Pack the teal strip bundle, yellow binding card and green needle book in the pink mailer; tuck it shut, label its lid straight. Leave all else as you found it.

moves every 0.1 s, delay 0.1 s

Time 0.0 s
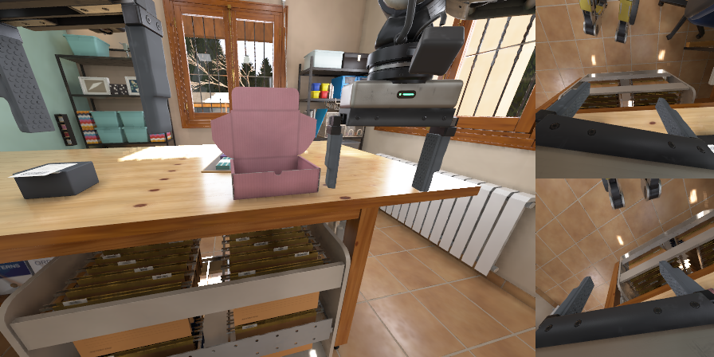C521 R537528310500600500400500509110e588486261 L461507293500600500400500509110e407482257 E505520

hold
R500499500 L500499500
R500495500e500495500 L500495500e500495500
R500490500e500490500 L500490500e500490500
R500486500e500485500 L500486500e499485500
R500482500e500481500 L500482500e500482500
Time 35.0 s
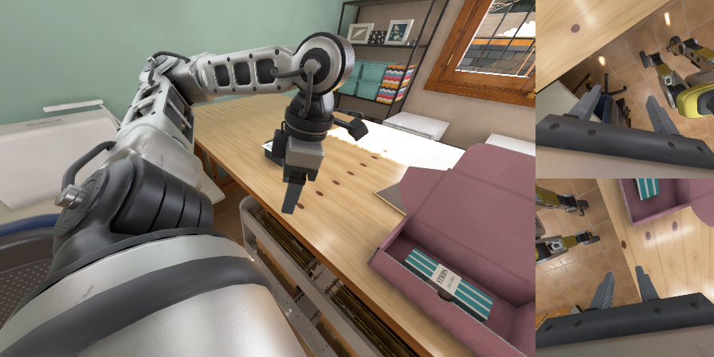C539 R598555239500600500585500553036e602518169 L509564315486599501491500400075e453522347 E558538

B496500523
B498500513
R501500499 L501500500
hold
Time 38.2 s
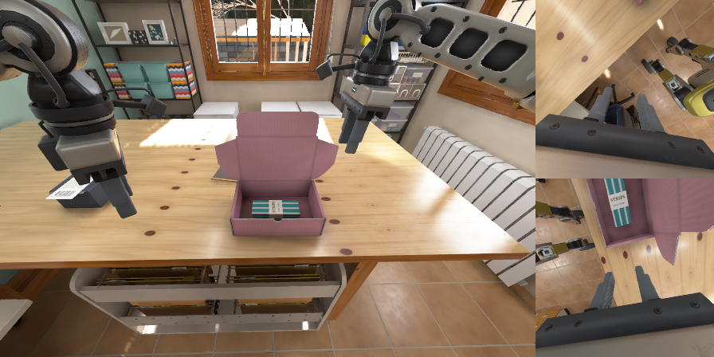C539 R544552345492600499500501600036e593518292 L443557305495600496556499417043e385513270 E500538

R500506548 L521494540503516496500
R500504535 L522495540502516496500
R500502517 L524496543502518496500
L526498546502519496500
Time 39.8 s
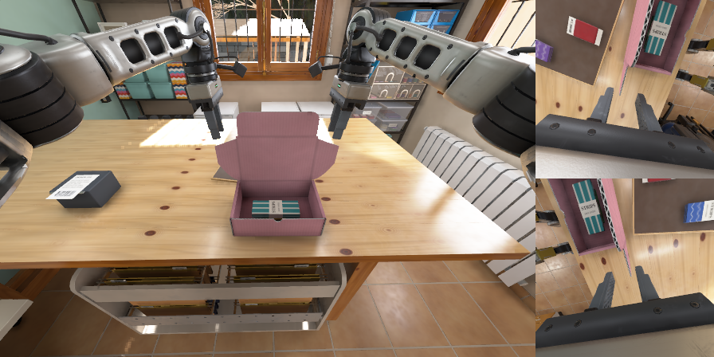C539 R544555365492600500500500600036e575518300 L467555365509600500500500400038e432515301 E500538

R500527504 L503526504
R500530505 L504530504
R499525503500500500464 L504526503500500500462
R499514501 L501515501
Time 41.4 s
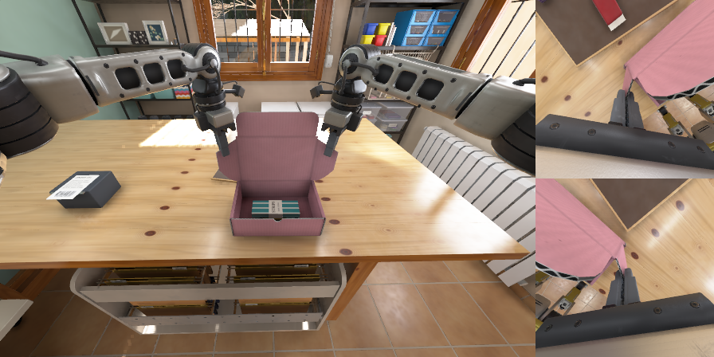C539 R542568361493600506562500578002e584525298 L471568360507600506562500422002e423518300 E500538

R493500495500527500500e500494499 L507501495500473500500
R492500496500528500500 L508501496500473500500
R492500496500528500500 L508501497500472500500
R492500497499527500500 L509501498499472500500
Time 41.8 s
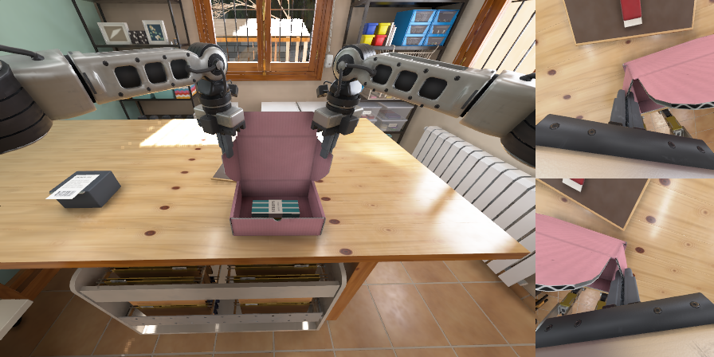C539 R539568358496600508588500547002e585523298 L474568358504600508588500453002e424516300 E500538

R491500498500527500500 L509501498500472500500
R491500499500528500500 L509501499500473500500
R492500498501526500500 L508502498501475500500e508493500
R495504492508517500500 L505505492509483500500
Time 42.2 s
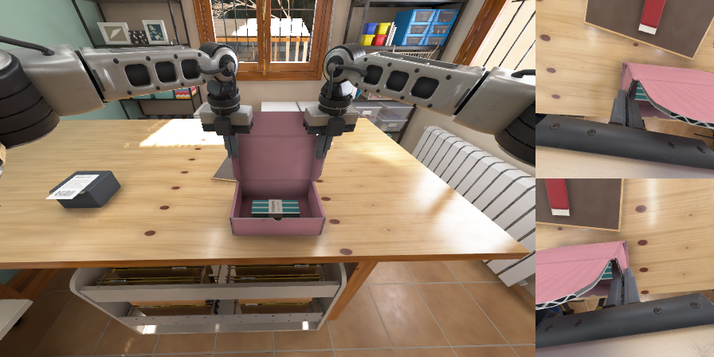C539 R535568357499600509600500508002e582522298 L477568357501600509600500492002e427515300 E500538

R499507485517507500500 L502508485517493500500
R500510480521501500500 L500511481521499500500
R501512481521500500500 L499513481521500500500
R501514482521500500500 L499515482522499500500
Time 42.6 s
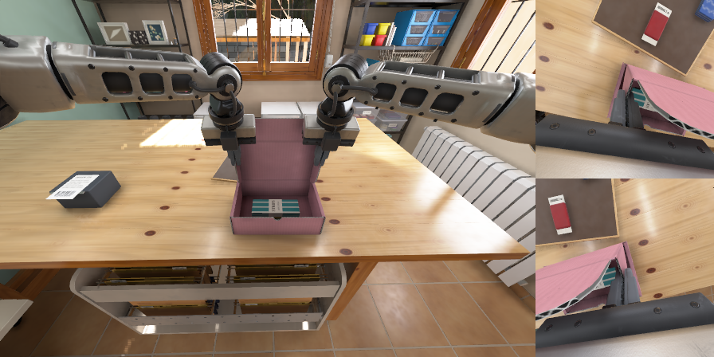C539 R533571352501595530600501494002e592522294 L479571352499595530600499506002e419510296 E500538

R501515483521501500500 L499516482521499501500
R500516484521501500500 L499517484521499501500
R500518486521501500500 L499518486521499500500
R501519487521500500500 L499520488521499500500
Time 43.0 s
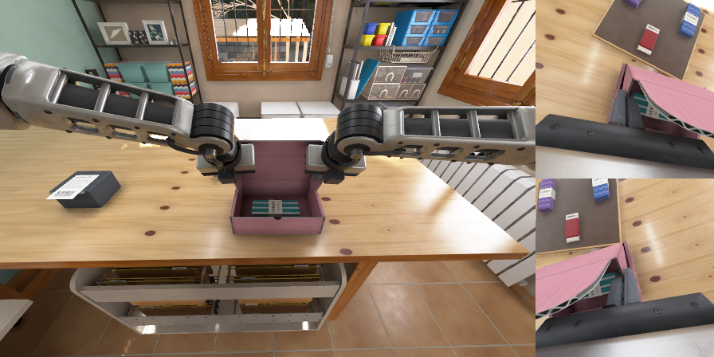C539 R534577344500581559600503494002e601526288 L479577344499581559600497505002e413509293 E500538

R501518489520500500500e503517499 L500518489520499500500
R500511493512501500500e501512501 L500511493513499500500
Re500506501
R500500500500500500500
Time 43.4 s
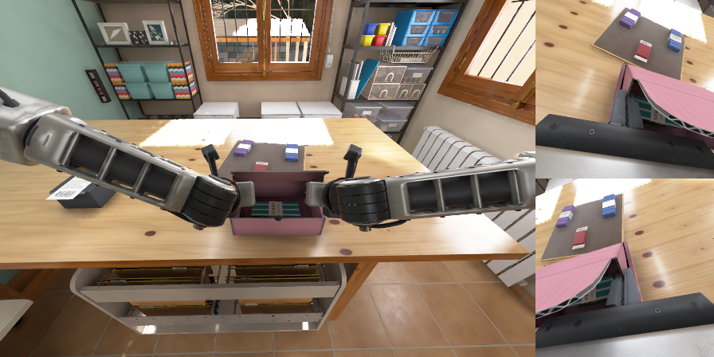C539 R533584340501562579600505496002e603533287 L479584339499562578600495504002e416515296 E500538

hold
hold
R500500500500500501528
hold
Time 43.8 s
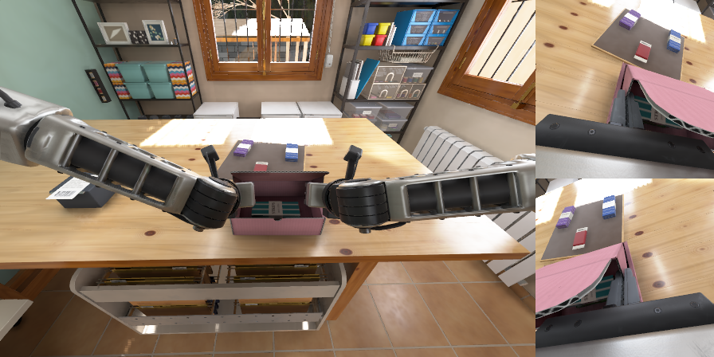C539 R534584340501562579600504496002e603533287 L479584339499562578600495504002e416515296 E500538

hold
hold
R500499499
R500492490
R504485481
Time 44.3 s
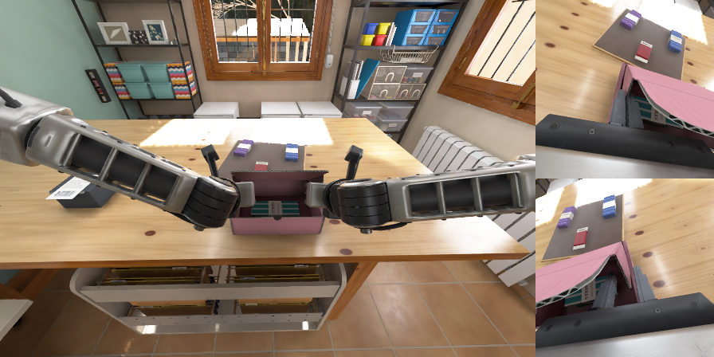C539 R534583339500562579600505496030e603533287 L479584339499562578600496505002e416515296 E500538

R521487483499500501500e522492478
R535493491497500503500e534495463
R530497497493499509500e536496458
R516497498489498516500
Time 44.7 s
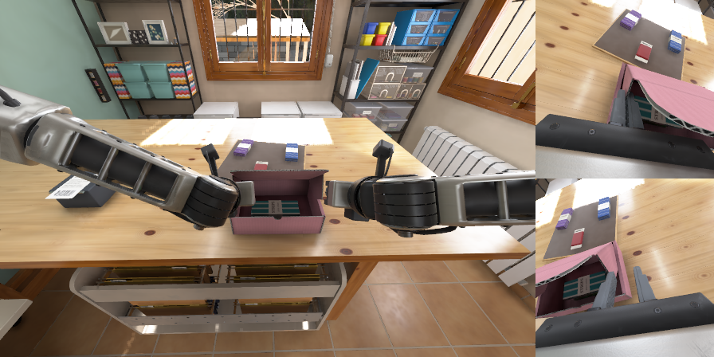C539 R543578333498564577600509496030e612530278 L479583339499562578600496505002e416515296 E500538

R505497499486498520500 L500501500
R501497498485498521500
R499496499484498522500
R498495498483497523500
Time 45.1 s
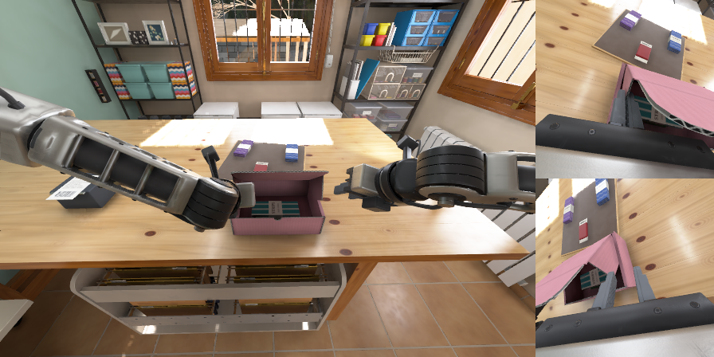C539 R546578332475575562593536494030e621531264 L479584339499562578600496505002e416515297 E500538

R496494498483497524500
R496494498482497525500
R495493497481497526500
R494491497481497526500
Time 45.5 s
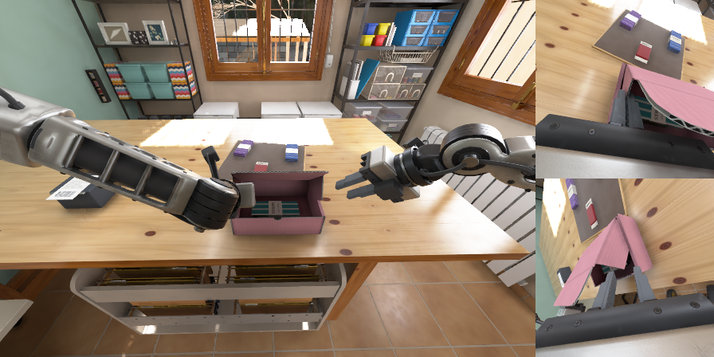C539 R544575332445573540575564484030e624532258 L479584339499562579600496505002e416516297 E500538

R494491498481497526500
R494490498481497527500
R495489498481497527500
R495488498481497527500
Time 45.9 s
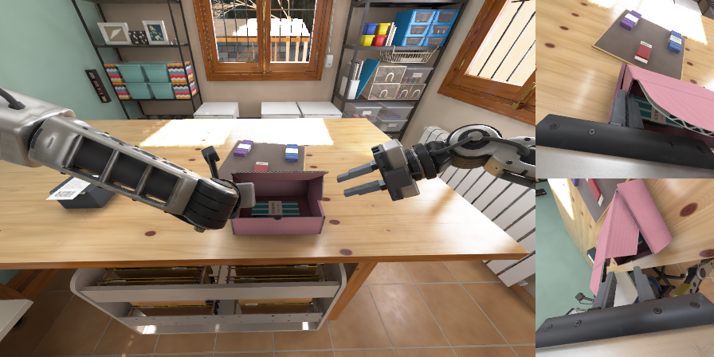C539 R542571331419555519547582466030e624536258 L479584339499562579600496505002e416515297 E500538

R495488499482497526500
R496488500483497525500
R496489500483497524500
R494490500485497522500
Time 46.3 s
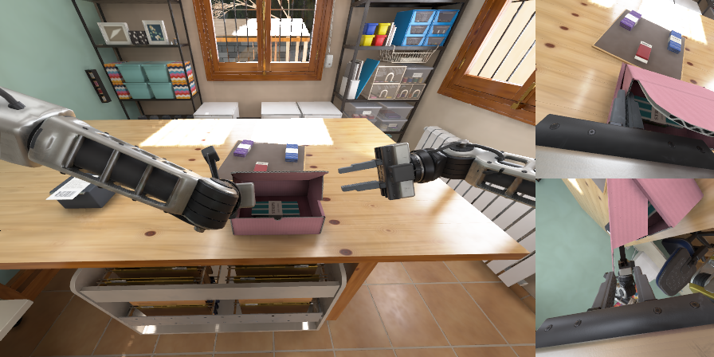C539 R540566331403523505517582445030e622541262 L479584339499562578600496505002e416515297 E500538

R489491500488498517500
R483493500491499512500e494506510
R475497500495499507500
R472499500498500503470
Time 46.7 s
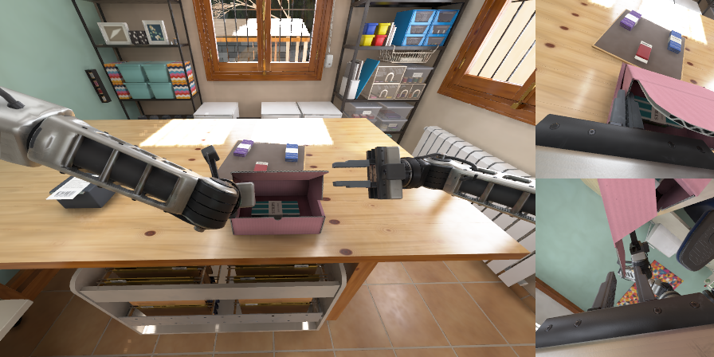C539 R535562331400501500501574432030e619546266 L479584339499562579600496505002e416515297 E500538

R481499500
hold
hold
R499502499
hold
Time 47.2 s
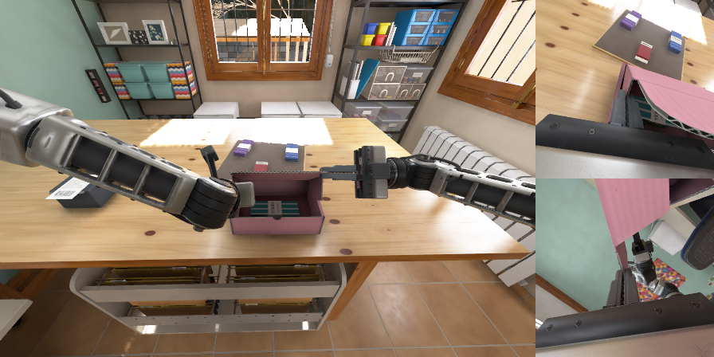C539 R529562331400499500499573432002e618547269 L478584339499562579600495505002e416515296 E500538

hold
L501500500500501500528
hold
L500500501500500500500
hold
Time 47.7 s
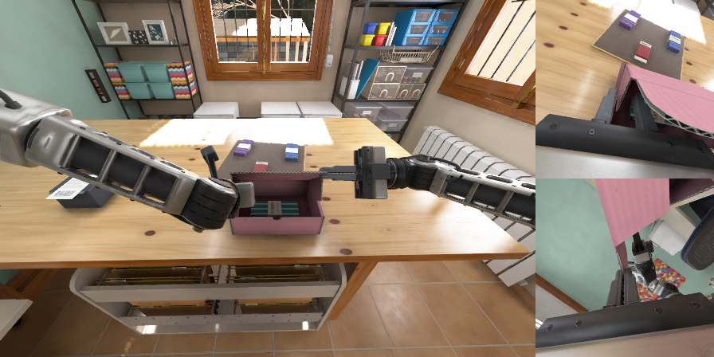C539 R528562331400499500499573432002e618547269 L479584339499562579600495505030e416515296 E500538

L499495494
L498487483
L485484481e484487488
L464490488e464491477
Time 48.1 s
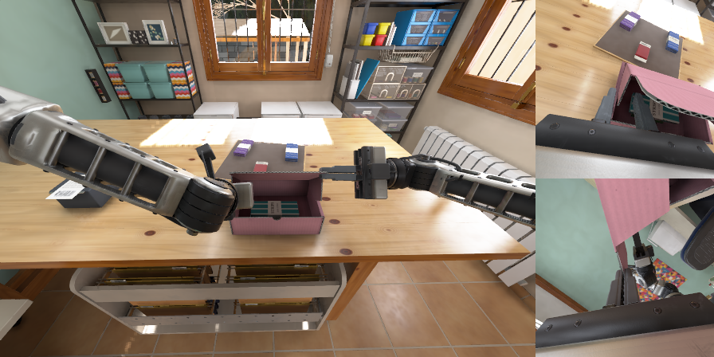C539 R528562331400499500499573432002e618547269 L478580335500562579600495504030e415514296 E500538

L453497500498502499506e448498466
L458500511494508498500e442509458
L475501521489514496513e452512461
L494502528486519495500e475509477
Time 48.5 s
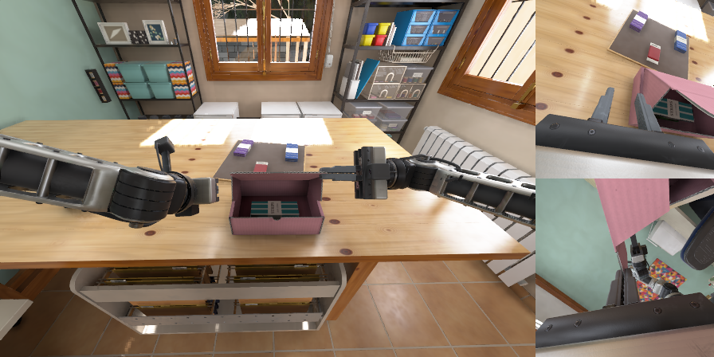C539 R528562331400499500499573432002e618547269 L461579336507566574600493497048e395513282 E500538

R500502500 L506500533485521494513e493503493
R500505497503499499500 L510499532486521493500e502504504
R500509494505499499500 L510498530487519493500e506510511
R500511493506500500500 L509500528487519494513e511518518
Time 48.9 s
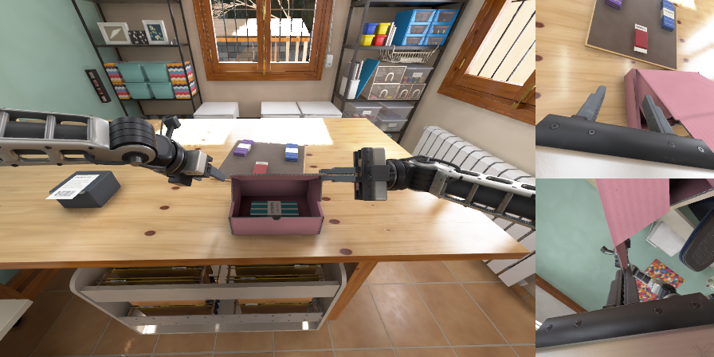C539 R528563330400500500500575434002e618547269 L462579350533578553594480472062e389516277 E500538

R500511493507500500500 L509500527487519494500e515528523
R500511493507500500500 L508499527487520494500e522529527
R500510494506499500500 L509499525487519494511
R500507496504499499500 L515500522489517494500
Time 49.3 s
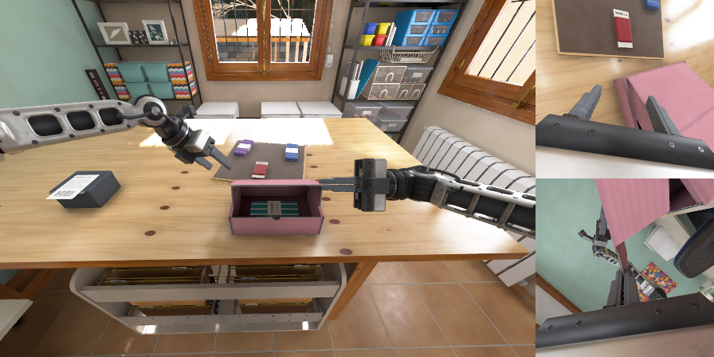C539 R528567326400499500499582442002e619549267 L466578362551582525581465452086e396526287 E500538

L519501518491514495500
R501501500500500500500 L520501516492512496505
L531503510495509498500
L545507502498504499503
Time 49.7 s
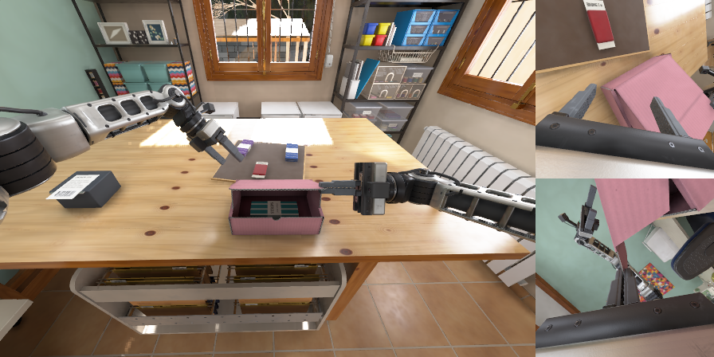C539 R528568326400500500500583444002e619550266 L475579369560580502567452443091e415532299 E500538

L553509497
L554508496500500500504
L554508495
R500501500 L554509494
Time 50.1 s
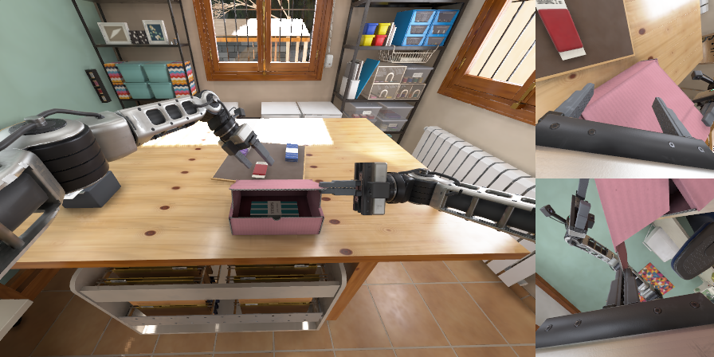C539 R528568326400499500500583444002e619550266 L497582367560580499565451442098e429534303 E500538

R500504499509500499500 L547513494
R500507497520500499500 L538518493
R500510496526500500500 L522518491
R500510497528500500500 L508515490500499500503
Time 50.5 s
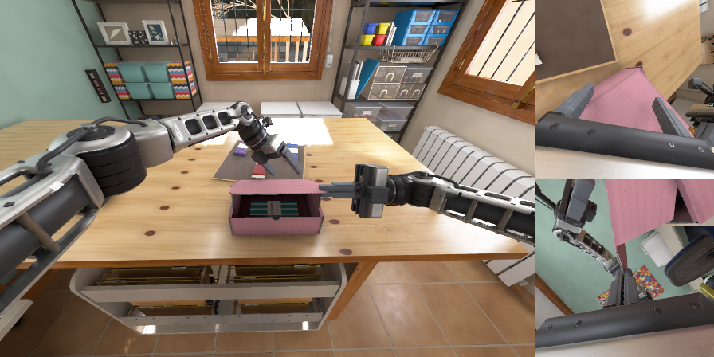C539 R528570325400500499500592461002e619551266 L516588364560580499565451442098e442537305 E500538

R500510498529500500500 L500509493
R500509500529501500500
R500510501529501500500
R500510502529501500500
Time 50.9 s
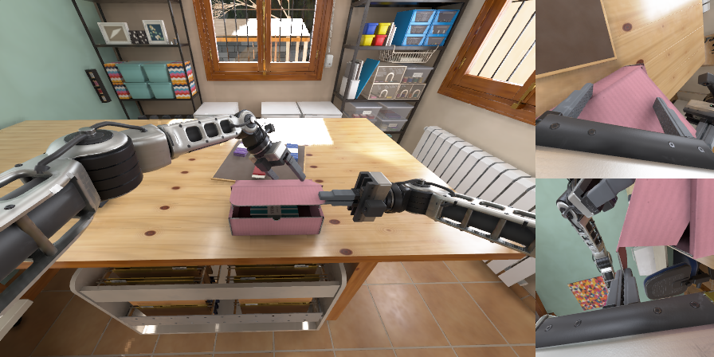C539 R528575324400499499499600501002e618555264 L517591362560580501565451442101e440539305 E500538

R500510503528501500500e498505501
R500509504528501500500
R500509505529501499500
R500508506529501500500
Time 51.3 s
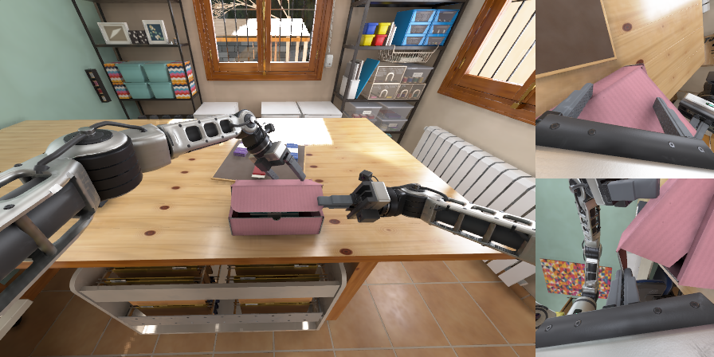C539 R528579325400500499499591541002e617558265 L517591362560580501565451442101e440539305 E500538

R500508507529501500500
R500507508529501500500
R500506508528501500500
R500506508527501500500
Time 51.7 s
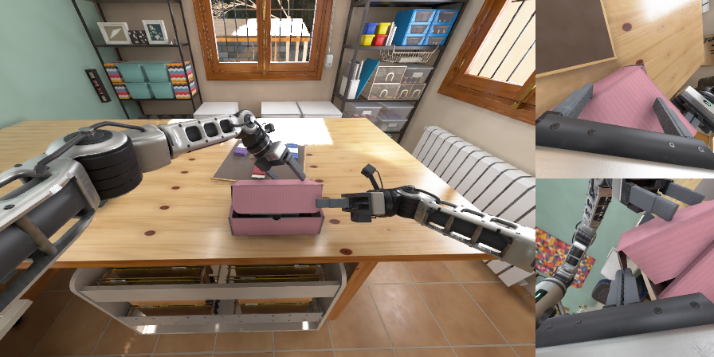C539 R528582328400500499499566575002e615562266 L517591362560580500565451443101e440539305 E500538

R500504506519501500500
hold
R500498497490501500500
R500494493475500499500
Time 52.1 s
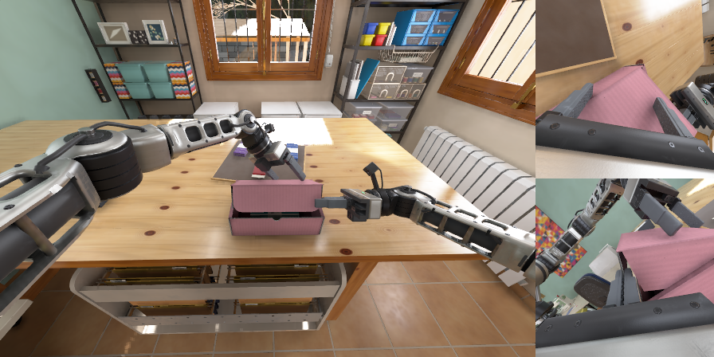C539 R528583329400500499499551586002e613565267 L517591362560580500565451443101e440539305 E500538

R500492491467500499500
R500490492465500500500
R500490493465500500500e507484499
R500489495466500499522e506484500
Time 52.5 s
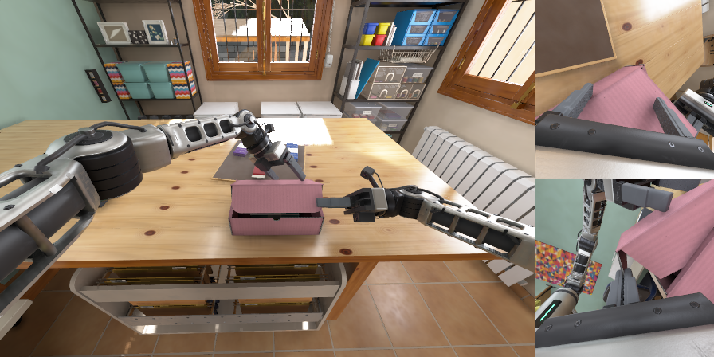C539 R528580326400500499499585553002e616561265 L517591362560580500565451443101e440539305 E500538

R501493497476500499500
R500497499490500500500
hold
R501500500
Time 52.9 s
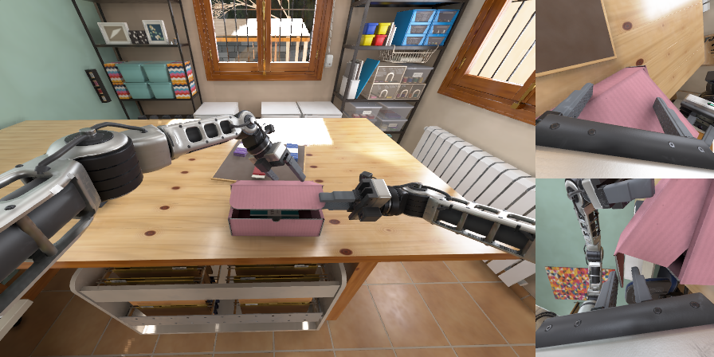C539 R528577325400500500500596527024e618557264 L517592362560580500565451443101e440539305 E500538

R515500500
R532500500
R528500499
R512500499
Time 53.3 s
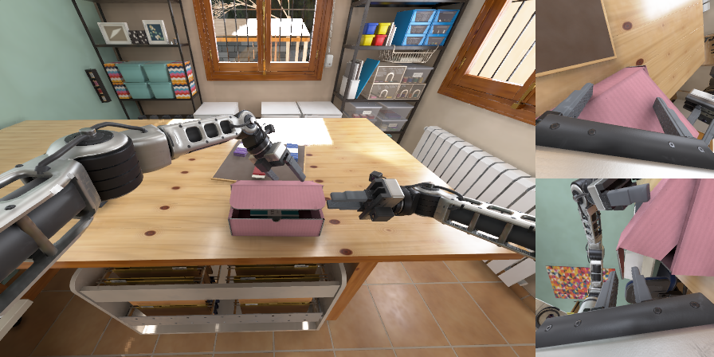C539 R537577325400500500500596528024e619556262 L517592362560580500565451442101e440539305 E500538

hold
hold
R496488499506502495476
R491478497513504490500 L500500499
